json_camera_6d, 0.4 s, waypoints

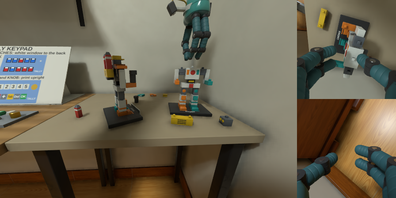R 172 743 -162, -17 92 -35, -57 20 80, 25, tips 0 -22 145, 12 21 147, -12 21 147. L 135 -143 318, 1 95 30, -8 -30 95, 31, tips 0 25 146, 12 -23 147, -12 -23 147. Base. Head 16 17. Camera 938, 0 -96 -29
{"right": {"position": [0.172, 0.743, -0.162], "rotation": [-0.805, -0.330, -0.492, -0.569, 0.196, 0.799], "gripper": 0.025, "thumb": [0.000, -0.022, 0.145], "index": [0.012, 0.021, 0.147], "middle": [-0.012, 0.021, 0.147]}, "left": {"position": [0.135, -0.143, 0.318], "rotation": [-0.996, 0.031, -0.078, -0.083, -0.298, 0.951], "gripper": 0.031, "thumb": [0.000, 0.025, 0.146], "index": [0.012, -0.023, 0.147], "middle": [-0.012, -0.023, 0.147]}, "base": [0.000, 0.000, 0.000], "head": [0.283, 0.299]}

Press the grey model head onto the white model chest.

{"right": {"position": [0.172, 0.743, -0.161], "rotation": [-0.805, -0.330, -0.492, -0.569, 0.196, 0.799], "gripper": 0.026, "thumb": [0.000, -0.021, 0.146], "index": [0.012, 0.021, 0.147], "middle": [-0.012, 0.021, 0.147]}, "left": {"position": [0.189, -0.112, 0.273], "rotation": [-0.659, 0.228, -0.716, -0.752, -0.196, 0.629], "gripper": 0.033, "thumb": [0.000, 0.026, 0.146], "index": [0.012, -0.024, 0.147], "middle": [-0.012, -0.025, 0.147]}, "base": [0.000, 0.000, 0.000], "head": [0.282, 0.300]}
